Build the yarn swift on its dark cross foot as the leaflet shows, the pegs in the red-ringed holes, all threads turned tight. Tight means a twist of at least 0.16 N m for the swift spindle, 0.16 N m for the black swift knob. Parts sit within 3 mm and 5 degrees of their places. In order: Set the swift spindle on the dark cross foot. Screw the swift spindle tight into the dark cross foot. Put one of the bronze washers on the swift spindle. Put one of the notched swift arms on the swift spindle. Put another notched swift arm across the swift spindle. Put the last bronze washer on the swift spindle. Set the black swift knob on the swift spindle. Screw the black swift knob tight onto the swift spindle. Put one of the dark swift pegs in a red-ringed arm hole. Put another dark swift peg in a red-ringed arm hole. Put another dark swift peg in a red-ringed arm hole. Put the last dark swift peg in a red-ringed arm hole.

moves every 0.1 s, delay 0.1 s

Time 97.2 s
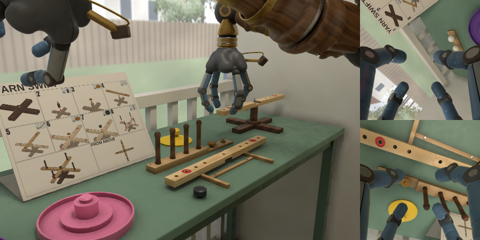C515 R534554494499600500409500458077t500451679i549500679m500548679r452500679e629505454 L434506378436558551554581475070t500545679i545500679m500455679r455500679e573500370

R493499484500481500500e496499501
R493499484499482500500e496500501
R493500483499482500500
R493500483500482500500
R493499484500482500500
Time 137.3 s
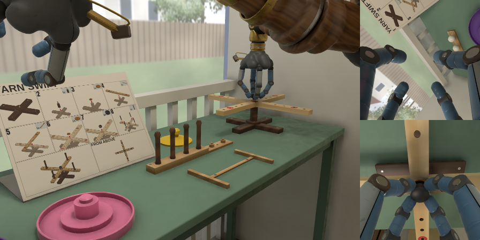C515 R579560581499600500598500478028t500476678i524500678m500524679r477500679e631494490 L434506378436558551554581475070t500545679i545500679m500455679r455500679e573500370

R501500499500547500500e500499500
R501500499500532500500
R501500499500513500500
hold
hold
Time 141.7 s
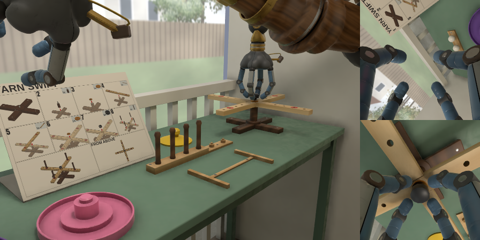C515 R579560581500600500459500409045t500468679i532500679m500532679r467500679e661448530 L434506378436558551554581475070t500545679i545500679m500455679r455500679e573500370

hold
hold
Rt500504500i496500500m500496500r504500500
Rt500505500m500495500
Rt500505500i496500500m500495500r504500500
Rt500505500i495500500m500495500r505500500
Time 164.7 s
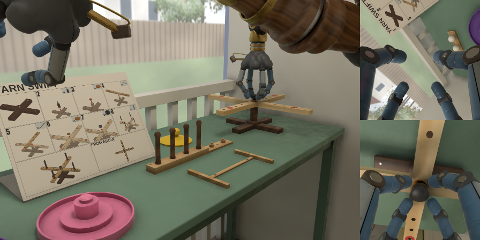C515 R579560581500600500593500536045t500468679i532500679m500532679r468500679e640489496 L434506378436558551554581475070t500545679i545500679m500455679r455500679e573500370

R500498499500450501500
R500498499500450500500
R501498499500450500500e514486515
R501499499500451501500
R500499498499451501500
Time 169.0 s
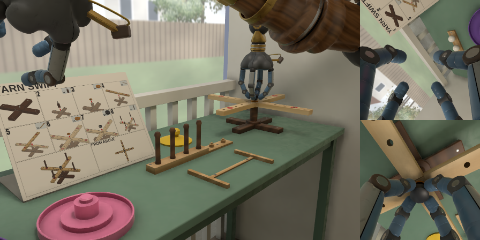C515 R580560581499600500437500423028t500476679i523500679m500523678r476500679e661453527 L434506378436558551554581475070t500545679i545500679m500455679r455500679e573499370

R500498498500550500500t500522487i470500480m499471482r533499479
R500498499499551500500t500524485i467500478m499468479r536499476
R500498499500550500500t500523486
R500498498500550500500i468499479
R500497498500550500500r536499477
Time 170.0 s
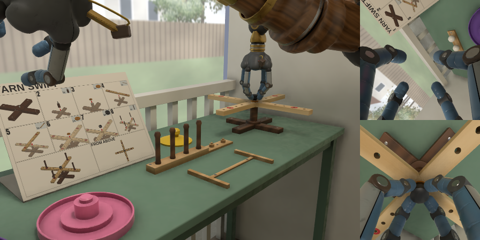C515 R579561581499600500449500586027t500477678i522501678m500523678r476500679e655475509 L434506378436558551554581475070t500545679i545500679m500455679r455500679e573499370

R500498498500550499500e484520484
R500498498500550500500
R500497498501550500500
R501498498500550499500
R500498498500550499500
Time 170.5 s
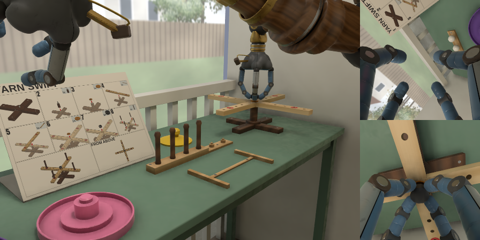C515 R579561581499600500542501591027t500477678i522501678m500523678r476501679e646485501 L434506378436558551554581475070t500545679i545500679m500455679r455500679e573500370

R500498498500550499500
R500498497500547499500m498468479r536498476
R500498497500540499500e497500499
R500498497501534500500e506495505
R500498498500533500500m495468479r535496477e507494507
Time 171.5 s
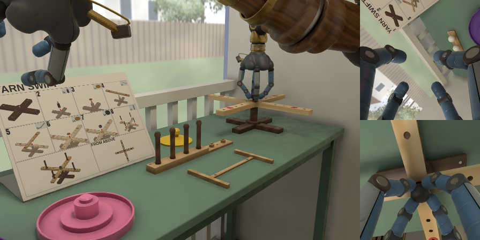C515 R579561581499600500596501473026t500477678i523494678m508522677r478507678e642488496 L434506378436558551554581475070t500545679i545500679m500455679r455500679e573499370

hold
Ri467513479m485470481r533484478
Ri467513479m484470480r533483477
hold
R500497499t501524486i467514479m483470480r534482477
hold
Rt501524485i467515478m482470480r534481476
hold
Rt501524486i468516479m482470480r534481476
Rt501521488i472514482m490472482r533488478
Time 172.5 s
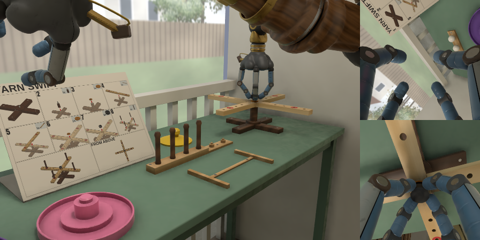C515 R579561581499600500596501474026t500477678i523496679m506523678r477504679e642488497 L434506378436558551554581475070t500545679i545500679m500455679r455500679e573499370

Rt500509495i488504494m496488494r514493493
Rt500499500i500499500m499500500r500500501
R501497499t500499500i501500500m498501500r499499500
Rt500499500i501501500m498502500r499499500
Rt500498500i502501500m499502500r499499499
Rt500496500i505501500m499504500r496499499
Rt500492499i508503499m497508500r490497498
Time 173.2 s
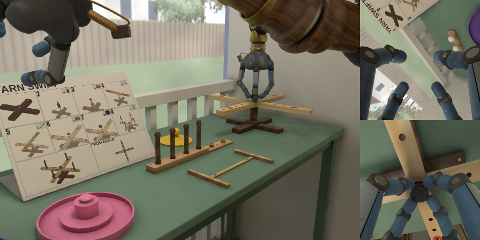C515 R580560581499600500596501472033t500473679i526496679m506526678r474505680e642488497 L434506378436558551554581475070t500545679i545500679m500455679r455500679e573499370

Rt500494500i507503500m496507501r492496500
Ri504503500m496505501r495497500
hold
Ri501501500r500499500
Rm499501500
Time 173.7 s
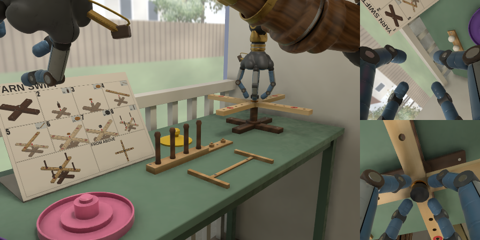C515 R580560581499600500596501472048t500466679i534500679m500534679r466500679e642488497 L434506378436558551554581475070t500545679i545500679m500455679r455500679e573499370

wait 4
R500499498
hold
hold
R500487499t500502500i499500500m500498500r501500500
R499476496501500500500t500505500i496500500m500495500r505500500
R490474484506497502500t500505500
R480480470512494504500t500505500i495500500m500495500r505500500
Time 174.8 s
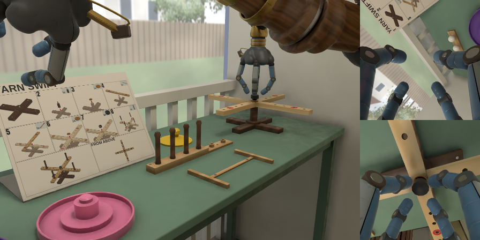C515 R578553579498600504596503473040t500470679i531500679m500530679r470500679e643490493 L434506378436558551554581475070t500545679i545500679m500455679r455500679e573499370

R476488465513494504500t500501499i499500499m500498499r501500499
R477495467510494503500t500505498i493500497m500492497r507500497
R478499470509494503500t500501500i498500500m500499500r502500500
R481500475508495503500t500502499i497500499m500496499r504500499
R485500479506496503500t500506497i491500496m500491496r509500496e495509471
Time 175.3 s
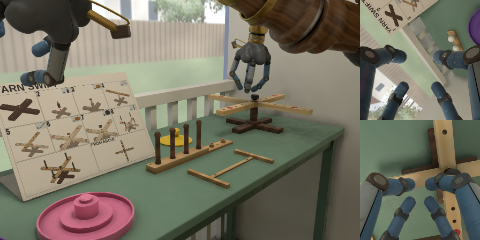C515 R565550563489597523598514486031t500474678i526500678m500525678r474500678e637501467 L434506378436558551554581475070t500545679i545500679m500455679r455500679e573499370

R487499481505496503500t500510495i486500493m500485493r514500493e503504480
R488499482505496503500t500507497i490500495m500490495r510500495e508502484
R488499481506496503500t500493504i508500505m500510505r491500505
R482499474507495504500
R474499464507493505500e531493498
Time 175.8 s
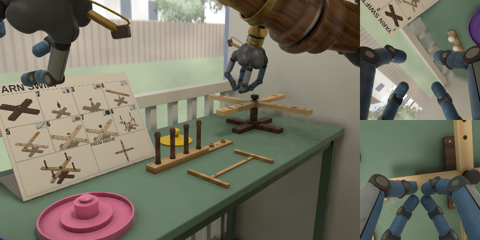C515 R557550553481592534598521496027t500476678i523500677m500522677r477500677e645501459 L434506378436558551554581475070t500545679i545500679m500455679r455500679e573500370

R469500457505491505500e524493501
R467500455501490503500e510497501
R466499456497490500500e491503501
R465499456493490496500e473508499
R465498458490490493500e455511494
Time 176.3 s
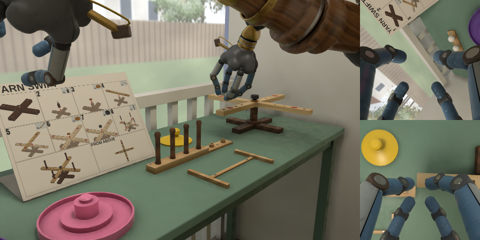C515 R538550530474592530596523513034t500473679i526500679m500527679r474500679e647501460 L434506378436558551554581475070t500545679i545500679m500455679r455500679e573500370

R465498459488491491500e441512486
R467499459488491489500e433511478
R469499460490492489500
R470502462491492489500
R473510466492493487500
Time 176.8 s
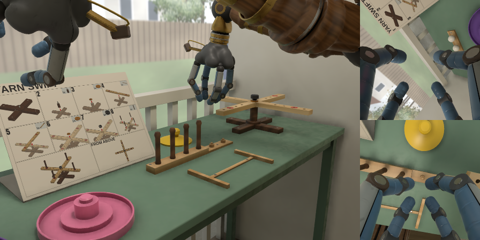C515 R520550508488599507596510526034t500473679i526500679m500527679r473500679e614505448 L434506378436558551554581475070t500545679i545500679m500455679r455500679e573499370

R478518472493494487500
R487520483496497492500
R496518494
R502510499500500500500
hold
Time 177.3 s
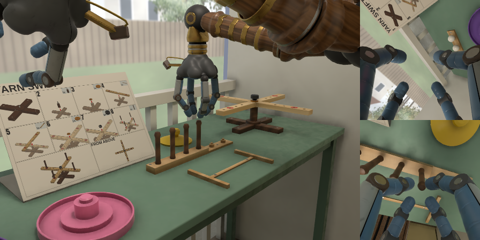C515 R514559500500600500595500531034t500473679i526500679m500527679r473500679e599504441 L433507378436558551554581475070t500545679i545500679m500455679r455500679e573499370

hold
R501500500
R500500500
hold
R502507500
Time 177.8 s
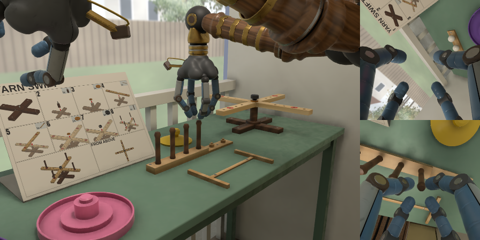C515 R514559500500600500595500531034t500473679i526500679m500527679r473500679e599504441 L433507378436558551554581475070t500545679i545500679m500455679r455500679e573499370

R504519500
R504529500
R502534500
R501532500
R501526500
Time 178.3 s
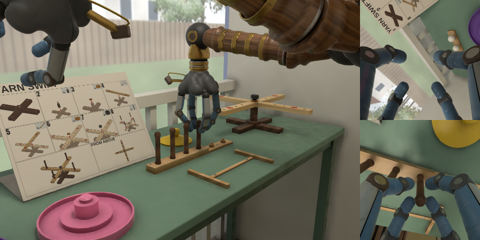C515 R515575500500600500595500531034t500473679i526500679m500527679r473500679e601504442 L434506378436558551554581475070t500545679i545500679m500455679r455500679e573499370

R501516499
hold
hold
hold
hold
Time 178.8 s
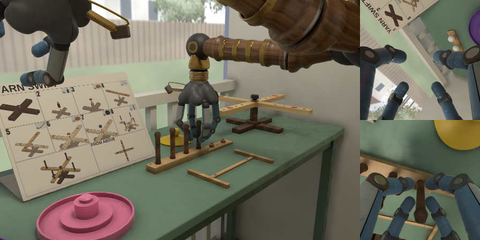C515 R515579500500600500595500531034t500473679i526500679m500527679r473500679e602504442 L434506378436558551554581475070t500545679i545500679m500455679r455500679e573499370

hold
R501500500
R502500501
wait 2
Rt500501500m500499500
Rt500505500i495500500m500495500r505500500
Rt500505500
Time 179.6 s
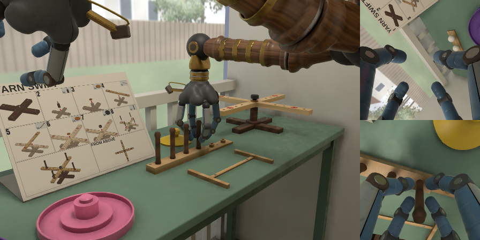C515 R515579501500600500595500531033t500474679i526500679m500526679r474500679e602504442 L434506378436558551554581475070t500545679i545500679m500455679r455500679e573499370

Rt500505500i495500500m500494500r505500500
Rt500505500i495500500m500494500r505500500
Rt500505500i495500500m500494500r505500500
Rt500505500i495500500m500494500r506500500
Rt500506500i494500500m500494500r506500500
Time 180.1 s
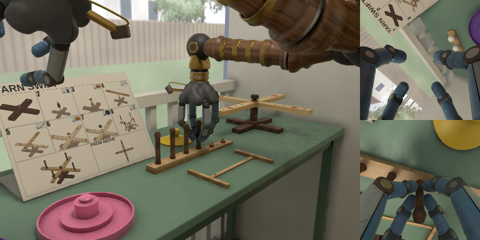C515 R515579501500600500595500531016t500482679i519500679m500518680r481500679e602504442 L434506378436558551554581475070t500545679i545500679m500455679r455500679e573499370

Rt500506500i494500500m500494500r506500500
Rt500500499i494500499m500499498r501500499
Rt500504498i496500498m500494497r505500497
Rt500506496i494500496m500491495r508500495
Ri496500497m500492497
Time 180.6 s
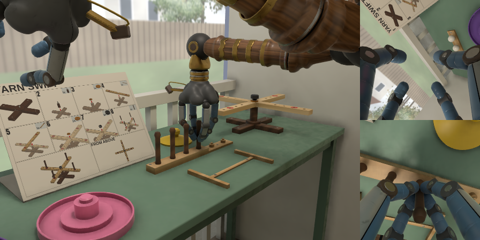C515 R515579501500600500595500531011t500485680i514500680m500516680r483500680e602504442 L434507378436558551554581475070t500545679i545500679m500455679r455500679e573499370

R501492500t500505498r507500497
R501480500
R501466499i495500497m499493496
R501454499
R504448503502499503500
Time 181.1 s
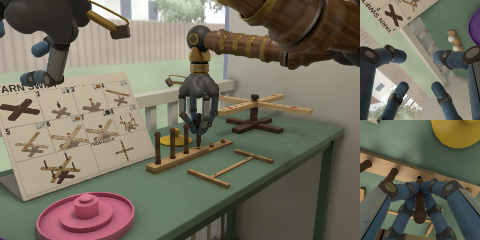C515 R515568501499600500595500531010t500485680i515500679m500515680r484500680e602504443 L434506378436558551554581475070t500545679i545500679m500455679r455500679e573499370

R509447508506497509500t500505497m499492496r507500496
R517453516508495512500r508500496
R525462526510492512500e553500529
R532474534511490509500e558496533
R535486538512488507500e560492533
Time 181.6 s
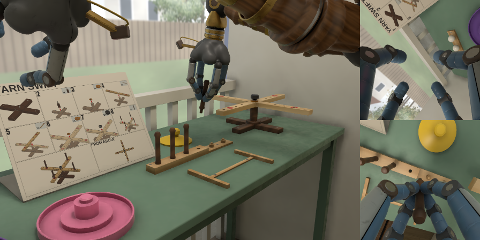C515 R523543510482597514591511541010t500485680i514500679m500515680r484500680e627504455 L434506378436558551554581475070t500545679i545500679m500455679r455500679e573499370

R536494541513488505500e560487530
R537498541514488503500e558483526
R537500541515488501500e555480523
R537500540515489499500e551479520
R537500540515490498500e544479518
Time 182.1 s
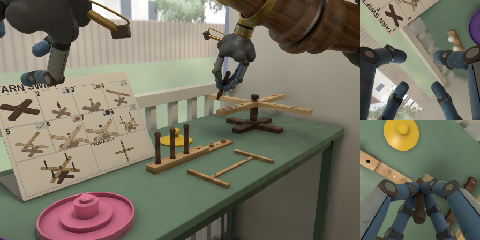C515 R542541533473590533579501562010t500485679i514500679m500515680r484500680e658495468 L434506378436558551554581475070t500545679i545500679m500455679r455500679e573499370

R537500541514490496500e538479517
R536499541511490493500e529480519
R535499541508491490500e521480523
R535499541504491488500e515479530
R535499541499490486500e511476537
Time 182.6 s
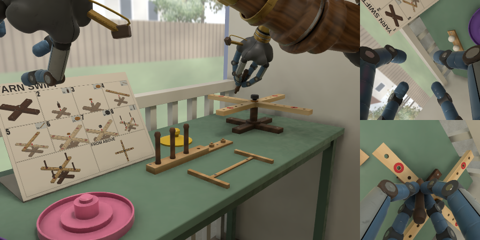C515 R562541556477586546564478574010t500485679i514500679m500515680r484500680e673484480 L434506378436558551554581475070t500545679i545500679m500455679r455500679e573500370

R535498542495489486500e508473542
R535498542494489487500e507470544
R535498542493489488500e506467543
R535497542492489489500e503466541
R535497542491489491500e500469536
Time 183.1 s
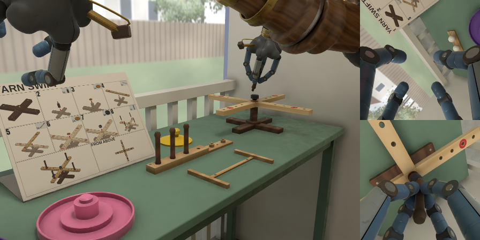C515 R583542580491594533541473587010t500485679i514500679m500515680r484500680e677467503 L434506378436558551554581475070t500545679i545500679m500455679r455500679e573499370

R535497542490488492500e493481527
R535497542490487493500e485491521
R535498542489487494500e481491522
R533502540489488496500e476491524
R530506535488490497500e473487528
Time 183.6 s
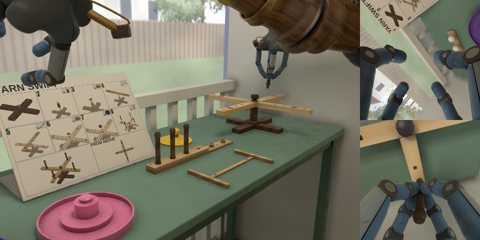C515 R602541603498599511516489598010t500485679i514500679m500515680r484500680e669459517 L434506378436558551554581475070t500545679i545500679m500455679r455500679e573500369

R523511526490492498500
R513515514
R505515503500498499500
hold
R500500498
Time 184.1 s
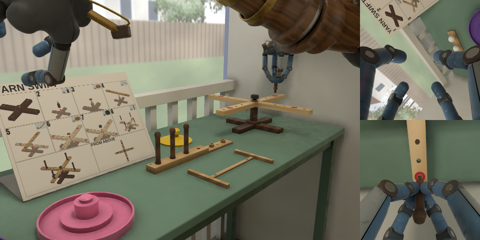C515 R611549613500600499505501600010t500485679i514500679m500515680r484500680e662456524 L434506378436558551554581475070t500545679i545500679m500455679r455500679e573500369

R500499498
hold
R500499499501500500500
hold
R500503498
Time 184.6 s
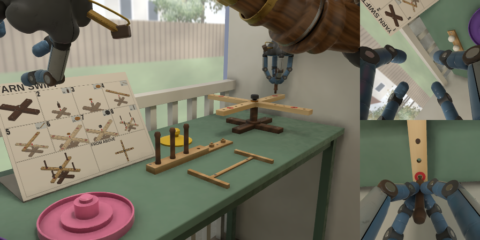C515 R611549613500600500505500600010t500485679i514500679m500515680r484500680e662456524 L434506378436558551554581475070t500545679i545500679m500455679r455500679e573500369

R499507498
R499509499t499505497i496499498m500492496r508501496
R500509499
R501509499
R500507498
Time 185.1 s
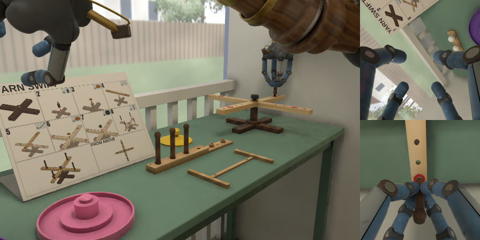C515 R610554613500600500505500600010t500485679i515499679m500515680r484500680e660458524 L434506378436558551554581475070t500545679i545500679m500455679r455500679e573500369

R500504498
hold
hold
hold
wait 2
R500497498
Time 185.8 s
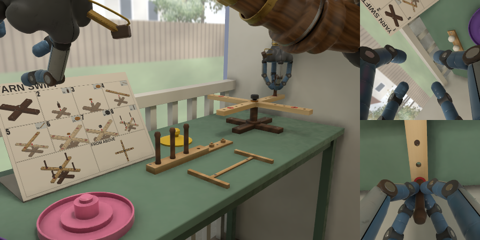C515 R610556613500600500505500600010t500485679i515499679m500515680r484500680e659458524 L434506378436558551554581475070t500545679i545500679m500455679r455500679e573500369

hold
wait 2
Rt500503499i498500499m500495498r505500498
Rt500501500i499500500m500499500r501500500
Rt500499500i501500500m500501500r499500500
Rt500498500i502500500m500502500r498500500
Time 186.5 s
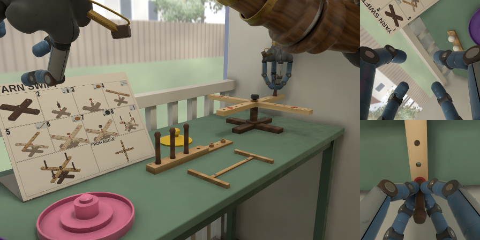C515 R610555612500600500505500600012t500484680i515499680m500516681r483500680e659458524 L434506378436558551554581475070t500545679i545500679m500455679r455500679e573500369

Rt500498499i502500499m500502499r498500499
Rt500497499i503500499m500503499r497500499
Rt500493500i508500500m500508500r493500500
Rt500491500i510500501m500510500r491500500
Rm500507500r493500500
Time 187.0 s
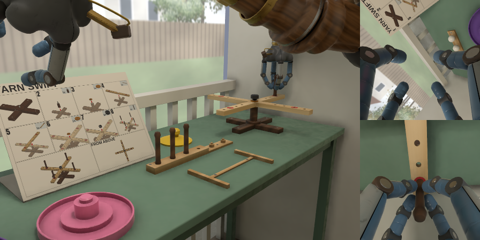C515 R610555612500600500505500600027t500477679i523499679m500523680r477500679e659458524 L434506378436558551554581475070t500545679i545500679m500455679r455500679e573500369

hold
Rr499500500
hold
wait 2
R500487498
R500474498501500500500
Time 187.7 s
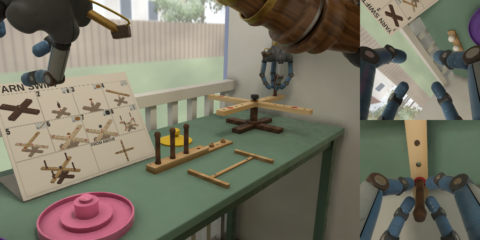C515 R610554612500600500505500600034t500473679i527499679m500527679r473500679e660458524 L434506378436558551554581475070t500545679i545500679m500455679r455500679e573500369

R501462498507500501500
R500456496513500501500
R493459486515503502500
R482469475515507503500
R472486465514511505500
